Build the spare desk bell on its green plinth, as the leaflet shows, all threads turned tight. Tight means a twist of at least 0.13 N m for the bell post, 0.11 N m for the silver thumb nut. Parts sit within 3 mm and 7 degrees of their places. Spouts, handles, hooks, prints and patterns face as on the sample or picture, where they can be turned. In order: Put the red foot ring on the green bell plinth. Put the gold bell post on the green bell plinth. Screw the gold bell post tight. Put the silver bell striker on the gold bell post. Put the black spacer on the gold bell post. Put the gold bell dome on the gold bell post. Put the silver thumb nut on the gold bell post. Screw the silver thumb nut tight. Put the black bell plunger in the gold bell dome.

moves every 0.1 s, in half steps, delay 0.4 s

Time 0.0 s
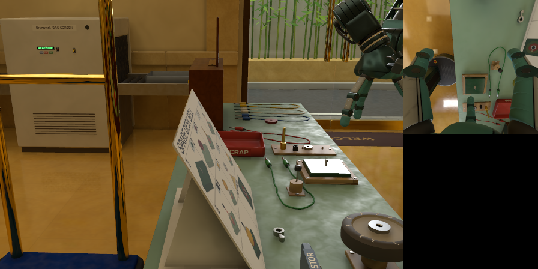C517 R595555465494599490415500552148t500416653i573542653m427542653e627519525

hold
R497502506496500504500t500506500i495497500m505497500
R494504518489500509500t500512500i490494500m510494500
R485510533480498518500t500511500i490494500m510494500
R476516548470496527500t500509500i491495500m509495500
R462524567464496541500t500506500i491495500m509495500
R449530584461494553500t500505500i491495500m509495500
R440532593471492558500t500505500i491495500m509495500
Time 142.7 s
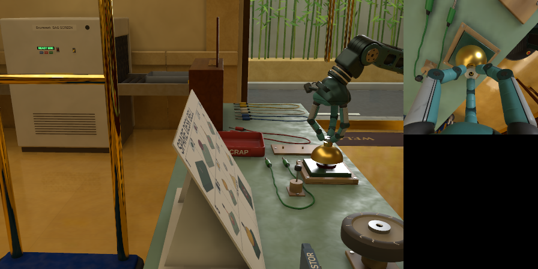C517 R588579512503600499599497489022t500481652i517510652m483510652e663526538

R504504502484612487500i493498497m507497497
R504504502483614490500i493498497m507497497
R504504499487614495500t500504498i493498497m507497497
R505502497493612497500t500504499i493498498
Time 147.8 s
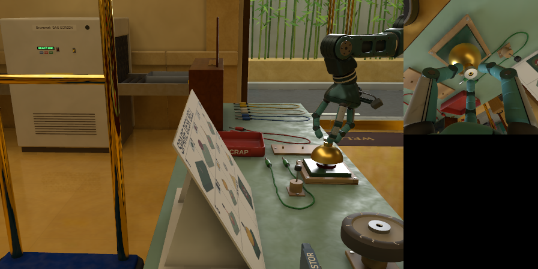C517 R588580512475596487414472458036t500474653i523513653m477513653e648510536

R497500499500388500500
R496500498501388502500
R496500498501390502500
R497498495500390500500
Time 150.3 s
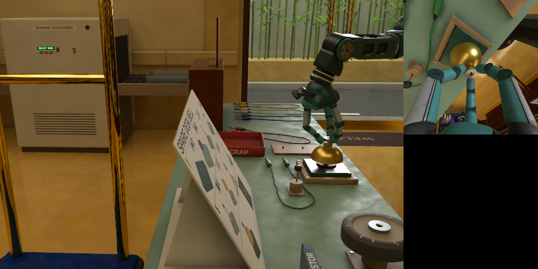C517 R587580512527596499596473498025t500480653i519511654m483510654e649511536

R504500502500608500500t500509496i488493494m511494494
R506500501499612498500i487492493m512493493
R506500501499612498500t500510496m513493493
R504500499500610500500
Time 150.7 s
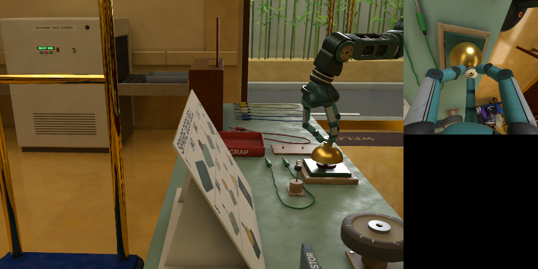C517 R587580512524596487585473454023t500480652i517510653m483510653e649512536

R506500498502610499500
R505498497499610498500
R505500497499610498500
R504500495499612498500
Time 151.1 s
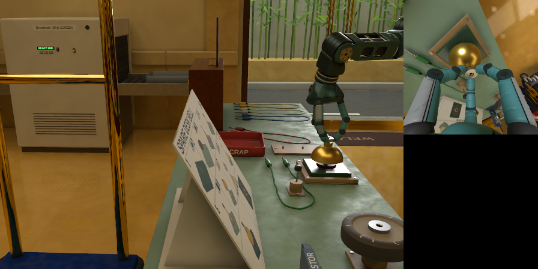C517 R588580512506596473524472407022t500481652i517510652m483510652e649511536

R504500495499612498500
R503500493500610500500
R501500494500610500500
R500500493498610501500
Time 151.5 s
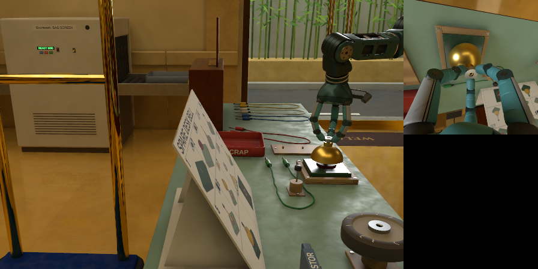C517 R588580512482596479440472425022t500481652i517510652m483510652e648510536

R498500494497612499500
R498500494497612499500
R497500495500610500500
R497500495500610500500
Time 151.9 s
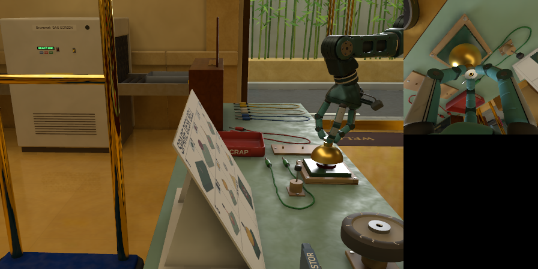C517 R589580512472596496405472484022t500481652i517510652m483510653e648510536

R495500496500612500500
R495500496498612501500
R496500498498610501500
R494500499498610501500
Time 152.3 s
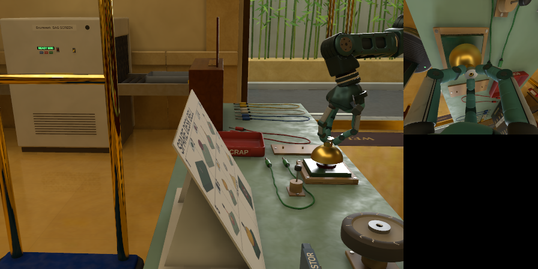C517 R588580511478596517424472559022t500481652i517510652m483510653e648510536

R496500501500610500500
R496500501500608500500
R496500501500592500500
R498500501500572500500
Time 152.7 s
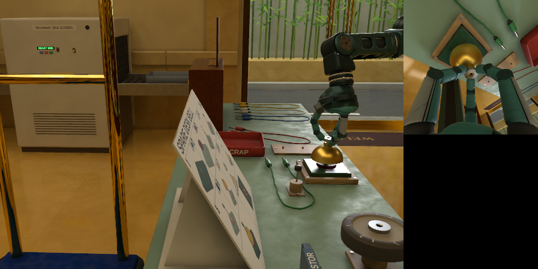C517 R588580511501596527502473596022t500481652i517510652m483510653e648511536

R500500500501540502500
R501500497501514502500
hold
hold
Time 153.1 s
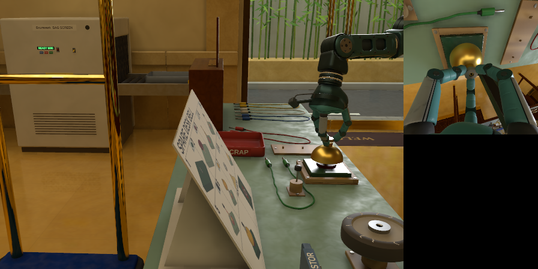C517 R587580511517596521558473577022t500481652i517510652m483510653e648511536

R502500499500498500500t500506498i490495496m511494495
Rt500502499i497498499m504498499
R502500499502496499500t500499500i501500500m499500500
R502500499502490499500m499501500
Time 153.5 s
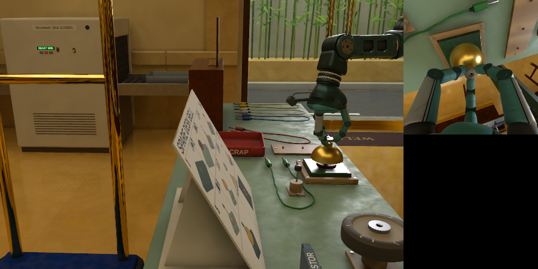C517 R587580511519596519567473569022t500481652i517510652m483510653e649511536

R502500499500468500500t500499500i501501500m498501500
R503500498500442500500t500498500i502501500m498501500
R504500499500416500500t500495499i504502499m496502499
R506500498500398500500t500496500
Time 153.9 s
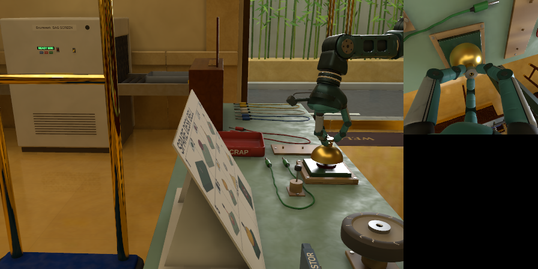C517 R587580511518596520566473570025t500480652i519511653m482510653e649512536

R504500499500390500500t500497500
R506500501502390499500m499501500
R504500502500390500500
R504500502499388498500
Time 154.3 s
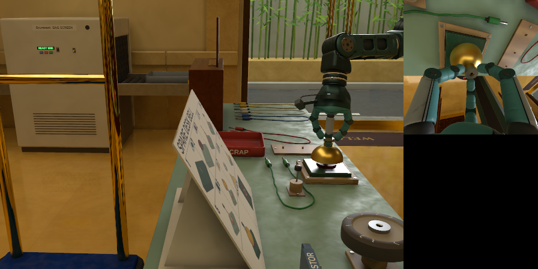C517 R588580511504596527515473595033t500475652i522513652m479512652e649512536

R503500505500388500500
R501498504500390500500
R502500503502390499500
R501498504502388499500
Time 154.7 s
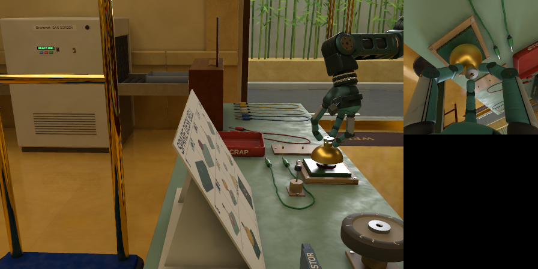C517 R588580511482596521440472575035t500474652i523513652m478513652e649511536

R501500504500388500500
R499500503500390500500
R499500503500390500500
R499500503500388500500
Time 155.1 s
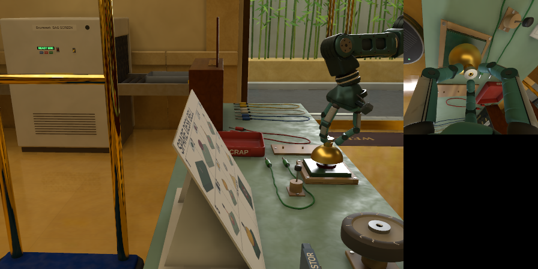C517 R588580512472596505405472516035t500474652i523513652m478513652e648510536

R497500502501388502500
R496500501501388502500
R497500499502388499500
R497500499502388499500
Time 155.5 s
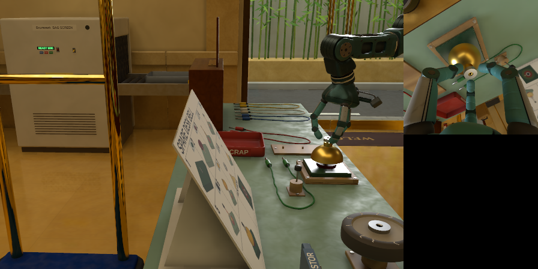C517 R588580512480596480431472434035t500474652i523513652m478513652e648510536

R496500498501390502500
R496500498499390503500
R498500497500388500500
R496500498500388500500
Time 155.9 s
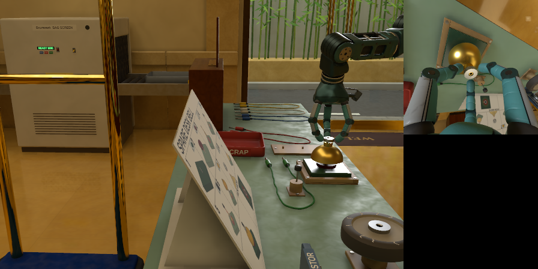C517 R588580512498596472493472404035t500474652i523513652m478513652e648510536

R497500495500390500500
R498500497501394502500
R498498497499408503500
R501500497498428501500
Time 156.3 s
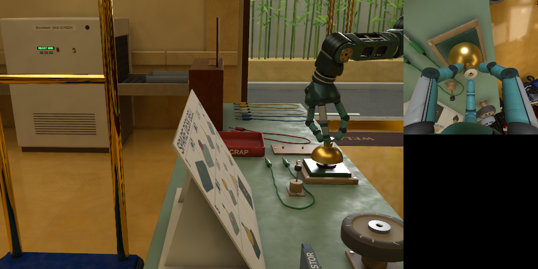C517 R587580512521596482573472438035t500474652i523513652m478513652e648510536

R500500500500460500500
R500500500500486500500
R500500500
hold
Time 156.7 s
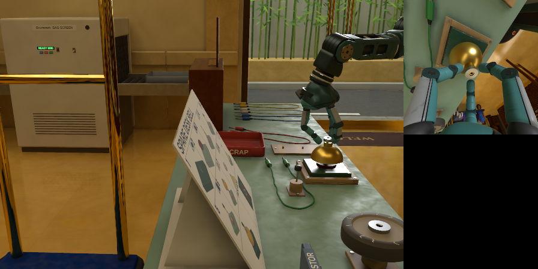C517 R587580511527596499596473497035t500474652i523513652m478513652e649511536

Rt500502500i498499500m502499500
Rt500504500i496498500m504498500
Rt500504500
R500500500500502500500t500504500i496498500m504498500
R500500500500504500500t500504500i496498500m504498500
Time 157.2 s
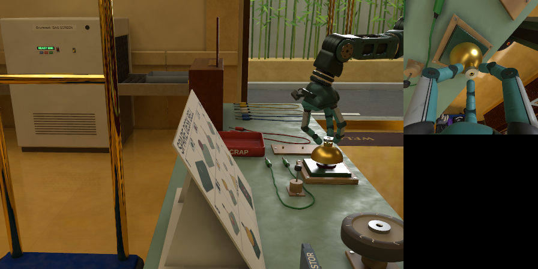C517 R587580511527596501596473504035t500474652i523513652m478513652e649511536

R500500500500506500500t500504500i499499500m504498500
R500500500500512500500t500501499i498499499m501499499
R501500502500532500500t500504498i493496497m506497497
R502500503500558500500t500506497i490494496m508495496
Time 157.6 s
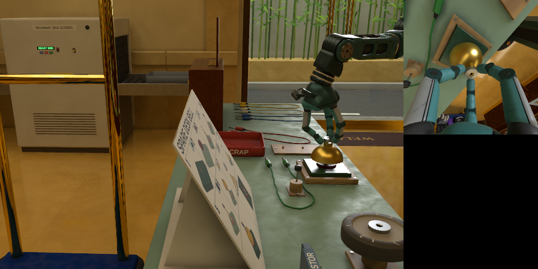C517 R587580511527596500596473502026t500479652i519511652m482510652e649511536

R502500503500584500500i491495496
R502500503500600500500
R504500502500608500500t500507497i491495496m509495496
R506500501500612500500t500508497i490494495m510494495
